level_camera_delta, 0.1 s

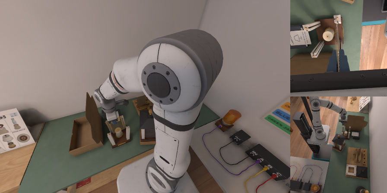R -187 508 334, -2 100 1, 39 2 -92, 3. Base. Camera 799, 0 67 74, 100 0 0

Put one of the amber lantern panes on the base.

R499513499498500501498 B500500500
